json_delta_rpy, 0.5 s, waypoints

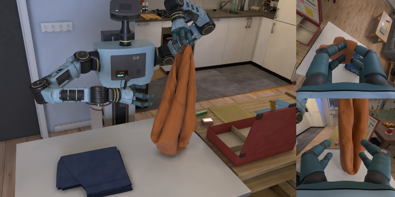R 437 -18 1140, -9 98 -19, 100 9 -1, 71, tips 18 -44 131, 19 43 131, -19 44 131, -19 -44 131. L 441 149 1336, 64 0 -77, 44 -82 36, 0, tips 18 9 129, 19 -4 127, -19 -6 128, -19 6 128. Base. Camera 1398 -405 1677, -82 34 -47, 36 93 4

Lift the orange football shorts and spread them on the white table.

{"right": {"position": {"x": -0.1, "y": 48.7, "z": -9.5}, "rotation": {"roll": -0.4, "pitch": 0.0, "yaw": 0.4}, "grip": 0.56, "thumb": {"thumb_x": 0.0, "thumb_y": 1.8, "thumb_z": 0.0}, "index": {"index_x": 0.0, "index_y": -1.7, "index_z": 0.0}, "middle": {"middle_x": 0.0, "middle_y": -1.7, "middle_z": 0.0}, "ring": {"ring_x": 0.0, "ring_y": 2.2, "ring_z": 0.1}}, "left": {"position": {"x": -0.4, "y": -0.2, "z": 0.7}, "rotation": {"roll": -0.1, "pitch": -0.1, "yaw": 0.0}, "thumb": {"thumb_x": -0.1, "thumb_y": -22.7, "thumb_z": -13.7}, "index": {"index_x": 0.0, "index_y": 30.8, "index_z": -24.2}, "middle": {"middle_x": 0.0, "middle_y": 32.2, "middle_z": -25.3}, "ring": {"ring_x": 0.0, "ring_y": -32.0, "ring_z": -24.5}}, "base": {"forward": -0.6, "left": 0.0, "turn_left": 0.0}}
